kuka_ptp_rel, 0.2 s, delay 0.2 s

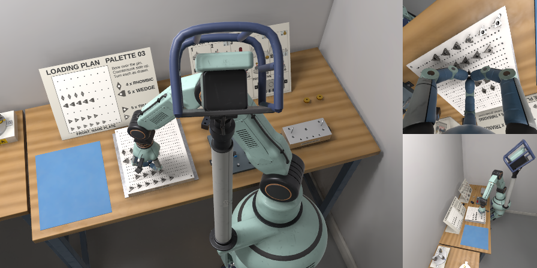R joints -53 27 112 -10 38 30, 264 367 75, 0 0 -100, 86 50 0, 7, tips 0 -13 132, 9 5 132, -10 6 132. Torso joints 283. Base. Camera -523 415 1409, 53 -17 -83, -31 -95 -1

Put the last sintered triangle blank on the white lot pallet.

PTP_REL {A1 -1.31, A2 3.70, A3 -3.70, A4 -0.13, A5 0.20, A6 2.32}
GRIP(0.0)
